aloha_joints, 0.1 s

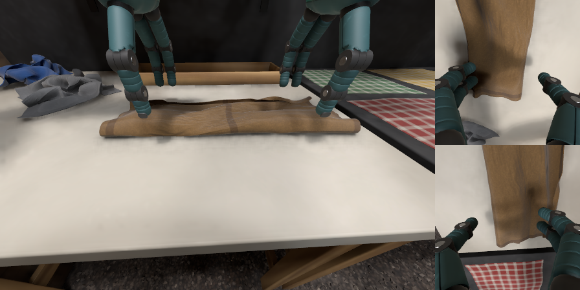R joints 134 65 -116 124 102 -59 79, 407 -151 66, 0 0 -100, 100 -4 0, 92, tips 0 -55 146, 12 54 147, -12 54 147. L joints 129 53 -106 117 103 -62 82, 417 79 66, 1 -1 -100, -100 3 -1, 95, tips 0 57 146, 12 -55 147, -12 -55 147. Torso joints 421. Base. Head -3 40. Camera 186 -4 143, 77 -4 -64, -5 -100 0
[2.251, 0.934, -1.854, 2.041, 1.791, -1.089, 1.423, 0.75, 0.000, 0.057, 0.146, 0.012, -0.055, 0.147, -0.012, -0.055, 0.147, 2.332, 1.128, -2.021, 2.164, 1.781, -1.025, 1.375, 0.73, 0.000, -0.055, 0.146, 0.012, 0.054, 0.147, -0.012, 0.054, 0.147, 0.421, 0.000, 0.000, 0.000, -0.051, 0.698]

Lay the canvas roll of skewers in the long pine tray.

[2.180, 0.951, -1.762, 2.041, 1.753, -1.158, 1.436, 0.75, 0.000, 0.057, 0.146, 0.012, -0.055, 0.147, -0.012, -0.055, 0.147, 2.327, 1.131, -2.009, 2.163, 1.781, -1.035, 1.375, 0.73, 0.000, -0.055, 0.146, 0.012, 0.054, 0.147, -0.012, 0.054, 0.147, 0.420, 0.000, 0.000, 0.000, -0.049, 0.695]
